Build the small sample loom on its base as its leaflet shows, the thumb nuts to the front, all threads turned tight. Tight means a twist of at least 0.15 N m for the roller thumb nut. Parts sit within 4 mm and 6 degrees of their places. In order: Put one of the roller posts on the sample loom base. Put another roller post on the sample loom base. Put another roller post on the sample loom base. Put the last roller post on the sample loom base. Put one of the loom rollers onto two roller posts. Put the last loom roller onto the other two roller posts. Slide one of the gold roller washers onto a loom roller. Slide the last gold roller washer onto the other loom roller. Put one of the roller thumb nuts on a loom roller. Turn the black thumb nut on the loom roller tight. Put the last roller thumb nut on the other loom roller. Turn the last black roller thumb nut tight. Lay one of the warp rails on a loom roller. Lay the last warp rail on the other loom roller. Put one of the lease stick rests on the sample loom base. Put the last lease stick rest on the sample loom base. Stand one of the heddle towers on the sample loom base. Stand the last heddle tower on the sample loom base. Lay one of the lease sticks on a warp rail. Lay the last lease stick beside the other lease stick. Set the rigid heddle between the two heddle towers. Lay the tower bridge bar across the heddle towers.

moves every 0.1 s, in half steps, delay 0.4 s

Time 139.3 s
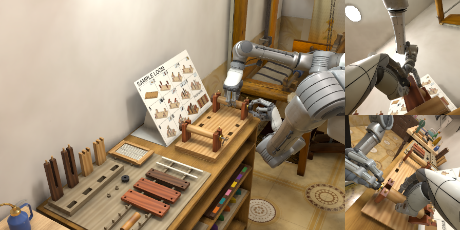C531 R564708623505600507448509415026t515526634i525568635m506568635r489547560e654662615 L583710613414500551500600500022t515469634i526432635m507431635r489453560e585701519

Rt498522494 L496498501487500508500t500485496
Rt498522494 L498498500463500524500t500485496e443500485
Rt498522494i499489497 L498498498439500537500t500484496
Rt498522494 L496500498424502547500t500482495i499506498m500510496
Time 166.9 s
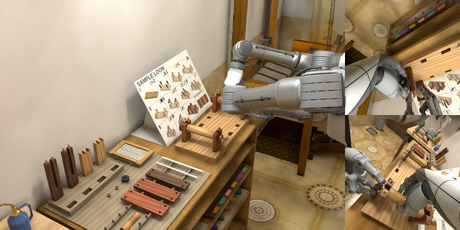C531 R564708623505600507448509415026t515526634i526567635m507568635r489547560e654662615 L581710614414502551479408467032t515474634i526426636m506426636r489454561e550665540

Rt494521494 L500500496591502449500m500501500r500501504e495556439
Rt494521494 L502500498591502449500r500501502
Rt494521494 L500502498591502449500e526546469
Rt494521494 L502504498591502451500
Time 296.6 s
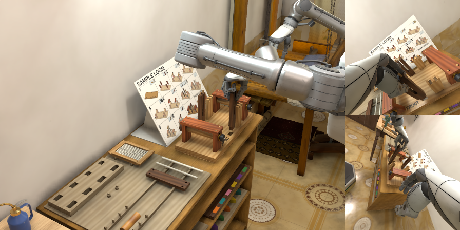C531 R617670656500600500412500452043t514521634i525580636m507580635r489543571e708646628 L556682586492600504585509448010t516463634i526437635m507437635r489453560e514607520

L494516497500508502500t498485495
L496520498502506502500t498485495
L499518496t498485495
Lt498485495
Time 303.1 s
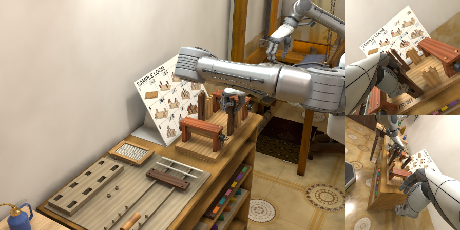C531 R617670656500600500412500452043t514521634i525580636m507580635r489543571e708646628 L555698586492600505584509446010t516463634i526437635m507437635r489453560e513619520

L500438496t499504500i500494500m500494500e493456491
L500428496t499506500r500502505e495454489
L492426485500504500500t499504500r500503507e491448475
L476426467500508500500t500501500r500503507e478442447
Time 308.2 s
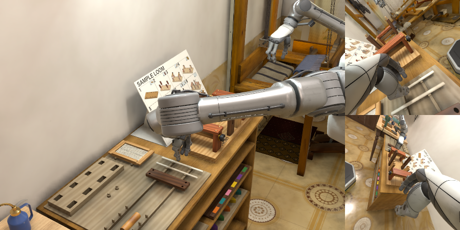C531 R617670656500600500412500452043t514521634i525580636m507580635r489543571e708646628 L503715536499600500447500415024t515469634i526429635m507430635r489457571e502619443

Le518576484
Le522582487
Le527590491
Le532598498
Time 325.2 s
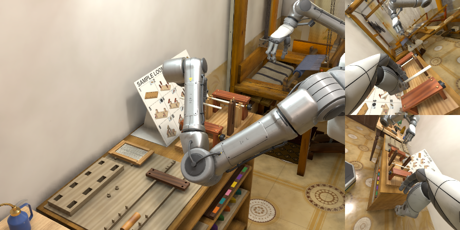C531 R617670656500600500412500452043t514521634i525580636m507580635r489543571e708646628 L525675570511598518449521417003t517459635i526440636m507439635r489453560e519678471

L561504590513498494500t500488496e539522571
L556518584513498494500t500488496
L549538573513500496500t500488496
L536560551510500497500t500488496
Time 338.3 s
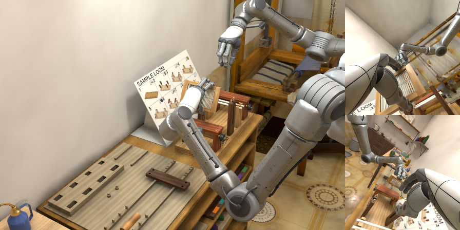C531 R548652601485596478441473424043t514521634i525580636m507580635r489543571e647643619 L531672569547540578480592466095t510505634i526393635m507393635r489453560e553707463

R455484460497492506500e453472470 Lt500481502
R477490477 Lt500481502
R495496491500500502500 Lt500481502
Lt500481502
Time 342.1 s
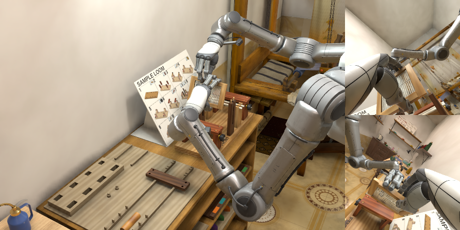C531 R528661583482594470449465421011t516535634i526562636m507562635r489544564e629645607 L535671571549535580482594470099t509508633i526392635m507393635r489453560e557709465

Rt501518494 L484484468i500497500r500501505
R504498499t501518494r500502499 L494492485t500501500r500501506
Rt501518494 Lr500501506
Rt501518494 Lr500501505
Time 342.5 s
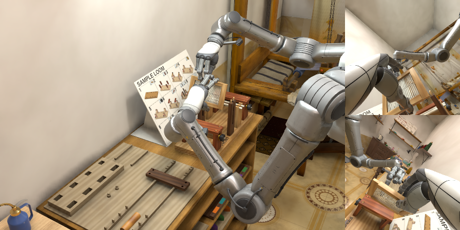C531 R527660583482594470449465421011t516534634i526562636m507561635r489545561e629645607 L531668564549535580482594470104t509509633i526388635m507389635r489453561e555708461

Rt501518494 Lr500502504
R506494503504500499500t501518494 L497498492496500501500t501494501i500502500m499503500r500501503
R513488512509498495500t501518494 L486502480489500507500t501491501i500505500m499507500
R519480523515498490500t501518494 L474504467480500514500t502489501i500508500m500510500
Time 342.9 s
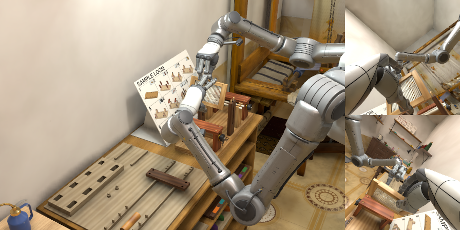C531 R528661583482594470449465421011t516534634i526562636m507561635r489547560e630645607 L530667562549535580482594470104t509510633i526389635m507388635r489455568e554707460

R525478529520498486500t501518494 L467506456473500519500t502490500i500505499m500511500
R525474529522496487500t501518494 L464508451469500520500t502490500i500503498m500511500
R527476530522496487500t501518494 L462508451467502520500t502491500i500504499m500511500
R527482530520496486500t501518494 L462508453468500518500t502490500i500507499m500511500
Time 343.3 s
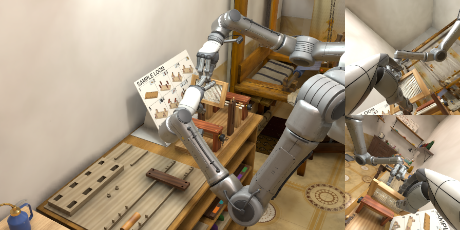C531 R530659586486596476449472419011t516534634i526562636m507561635r489547560e629641608 L526668558547543577478590463090t510502634i525397637m507394635r489456571e550705455

R525492529520496486500t500518494 L462508453470500518500t502490500i500509500m500511500
R518506520515498490500t500518494 L462512451469500520500t502491500i500510500m500511500
R511520509t500518494 L462516451469500520500t500497500i500511500m500505500
R506524503502500498500t500518494 L463524453467502520500t500498500i500510500m500504500
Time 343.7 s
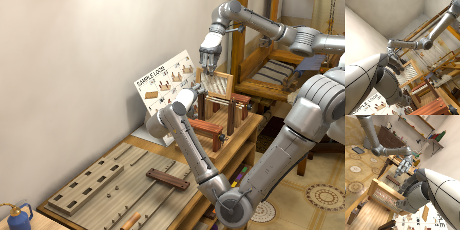C531 R535655593496600491449490415011t516534634i526562636m507561635r489547560e629633610 L517671548540566564466576444068t512490634i525403636m507408635r489456571e538695445

Rt500518494 L463536453467502520500t500498500i500505500m500502500
Rt500518494 L463548453469500520500t501497500i500503500
Rt500518494 L463558453469500520500m500502500
Rt500518494 L463570453467500520500t500492499i500505499m500505499r500500498
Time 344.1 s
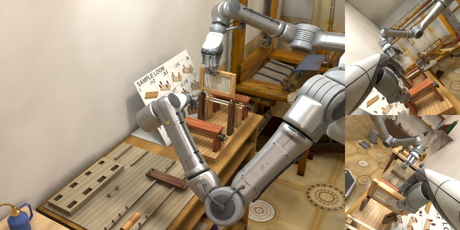C531 R537659596501600498449499414011t516534634i526561636m507561635r489547560e629632610 L508676537529583547456555429050t513483634i525416635m507417635r489456571e530685436

Rt500518495 L463578455469500520500t500499500i500501500m500501500r501500500
Rt500518495m500493497 L467582458471500521500m500499500
Rt500518494 L469584458471500519500r500500501
Rt500518494 L470574462474500517500
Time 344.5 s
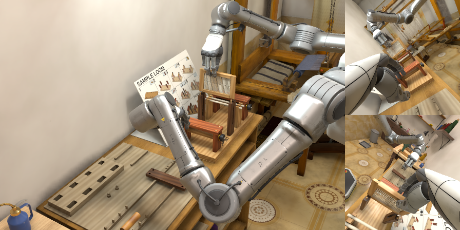C531 R537659596501600498449499414011t516534634i526561636m507561635r489547560e629632610 L499690526517595526450531419043t514479634i525420635m507420635r489456571e527678430

Rt500518494 L478558469478500515500
Rt500518494 L486538480487500510500
Rt500518494 L495516491493500505500
Rt500518494
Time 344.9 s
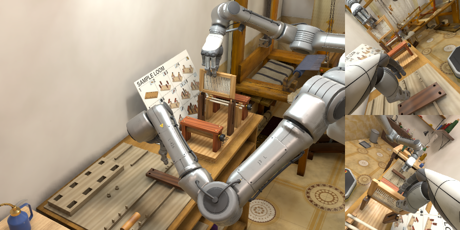C531 R537659596501600498449499414011t516534634i526561636m507562635r489547560e629632610 L491708516505600507447508415043t514479634i525420635m507420635r489456571e527676428

Rt500518494
Rt500518494 L504496500
Rt500518494
Rt500518494
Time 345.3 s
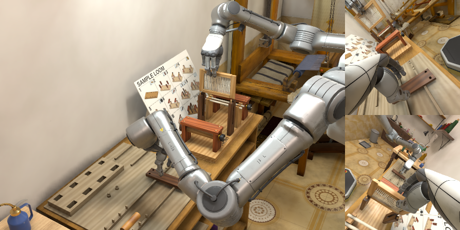C531 R537659596501600498449499414011t516534634i526561636m507562635r489547560e629632610 L489713513500600500447500415043t514479634i525420635m507420635r489456571e527675427

Rt500518494 L504496500
Rt500518494
Rt500518494
Rt500518494
Rt500518494
R504500499t500518494
R504508499502502500500t500518494
R504516499t500518494
R504514499t500518494
R504510499t500518494
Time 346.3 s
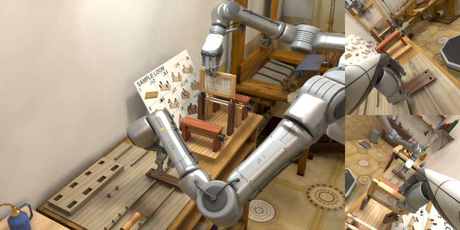C531 R537659596501600498449499414011t516534634i526561636m507562635r489547560e629632610 L489713514500600500447500415043t514479634i525420635m507420635r489456571e527675427

R504508499t500518494
R504508500t500518494
R504508500t500518494
R504506499t500518494
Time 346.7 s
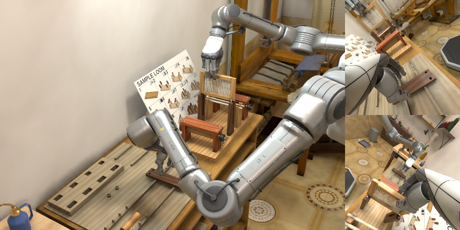C531 R537662596501600498449499414011t516534634i526561636m507562635r489547560e630634610 L489713514500600500447500415043t514479634i525420635m507420635r489456571e527675427

Rt500518494
Rt500518494
Rt500518494
Rt500518494
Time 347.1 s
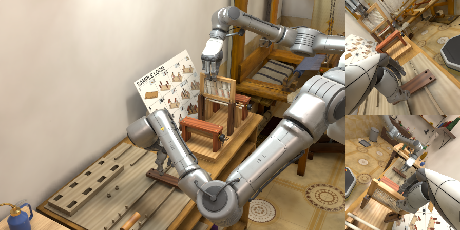C531 R537664596501600499449499414011t516534634i526562636m507562635r489547560e630636610 L489713514500600500447500415043t514479634i525420635m507420635r489456571e527675427

R502500500t500518494
R502518500t500518494
R504536499t500518494e502516496
R504550499t500518494e504522497
R504554499t500518494
R504556499t500518494
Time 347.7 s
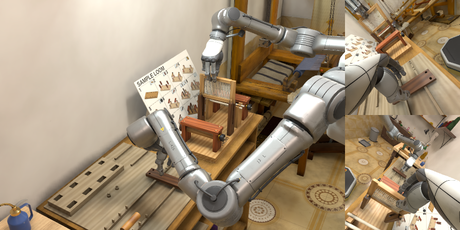C531 R537665596501600499449499414011t516534634i526561636m507562635r489547560e630637610 L489713514500600500447500415043t514479634i525420635m507420635r489456571e527675427

R502552498t500518494
R504552499t500518494
R504548499t500518494
R504538500t500518494
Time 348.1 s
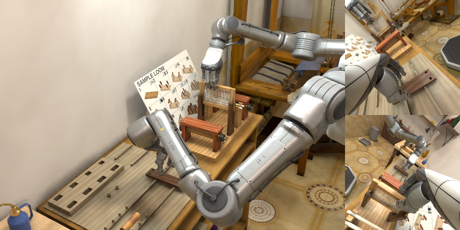C531 R537676596501600498449499414011t516534634i526561636m507562635r489547560e632642609 L489713514500600500447500415043t514479634i525420635m507420635r489456571e527675427

R502524500t500518494
R502512498t500518494
R504502499t500518494
Rt500518494
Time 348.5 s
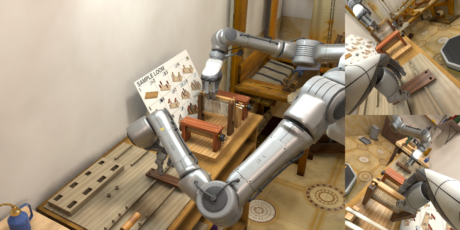C531 R537687596501600498449499414011t516534634i526562636m507562635r489547560e632648608 L489713514500600500447500415043t514479634i525420635m507420635r489456571e527675427

Rt500518494
Rt500514496i498493498m499494498 L502500500
Rt500505499i499498499m500498499 L504514500
Rt500499500i500501500m500501500 L504530500
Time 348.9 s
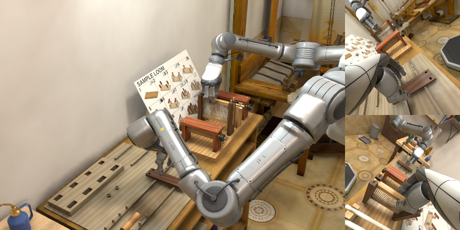C531 R537690596501600499449499414011t516534634i526561636m507562635r489547560e632649607 L489713514500600500447500415043t514479634i525420635m507420635r489456571e527675427

L502540500500502500500
R502496500t500499500i500501500m500501500 L502540498
R502474500i500501500m500501500 L502532498
R502450498t500497500i500503500m500503500 L504524499e509516511
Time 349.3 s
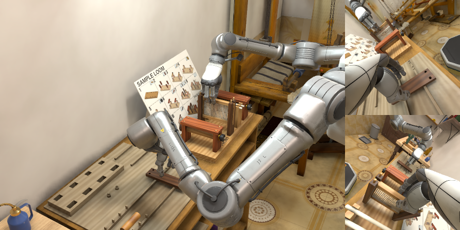C531 R537690596501600499449499414013t516533635i526562636m507562636r489547560e632649608 L489716514500600500447500415043t514479634i525420635m507420635r489456571e528677428

R504440499t499494500i500508500m500508500r500499503
R504444500t499492500i500511500m500511500r500497506 L502502500
R504466500500502500500t499495500r500497507
Rt500499500r500498507 L502498500
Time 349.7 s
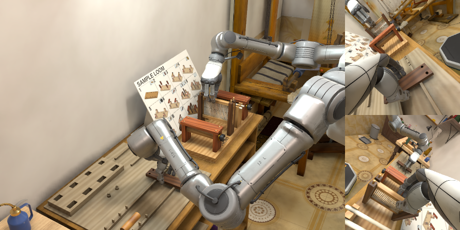C531 R537685596501600499449499414016t515532635i526564636m507564636r489547560e632646608 L489724514500600500446500416043t514479634i525420635m507420635r489456571e529680429

R502496498m499501500
Rr500500503
Rr500500502
hold
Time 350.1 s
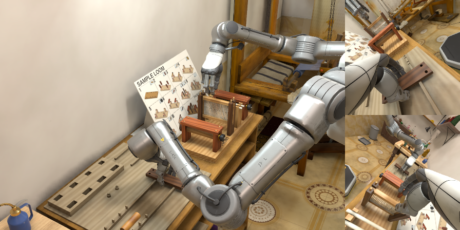C531 R537678596501600499448499415033t514525635i526575636m507575636r489544568e632643609 L489725514500600500446500416043t514479634i525420635m507420635r489456571e530680429

R509488509 Lt501496500i500504500m500503500
R519470525 L502496498t501494500i500505500m500505500
R537456543500502500500 L504494499502498502500i500505500
R555454557500506500500 Lt500500499i500501500m500505500
R573466563500510500500 Lt500494499i500503499m500502499
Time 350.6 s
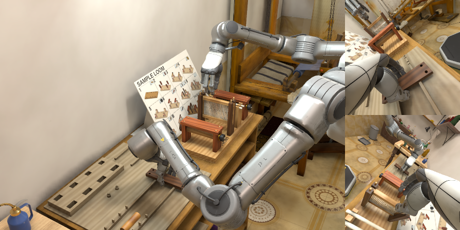C531 R537677596501600499448499415033t514526635i526575636m507575636r489543571e632642610 L489725514500600500446500416043t514479634i525420635m507420635r489456571e530680429

R583482563500514500500e577504546 L502498500t501487497i499506498m500504498r500500497
R587494561500516500500 Lt502480496i499508498m500506497
R589500559500516500500 Lt501482496r500500497
R589502559500518500500 L502486498t501483496m500507498r500500497
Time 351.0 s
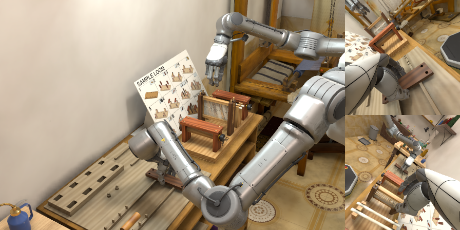C531 R545669606501600499446500416033t515526635i526575636m507575636r489543571e641640617 L489724514499600501447500415038t514477634i526423636m507424636r489456571e530680428

R591502560500518498500 L502470498498500500500t501483496i499509498r500500497
R589500559500518498500 L504444502t501483496r500500497
R589500559498518500500 L505420507t501484496r500499497
R589500559500518500500 L507402507t501484496r500499497
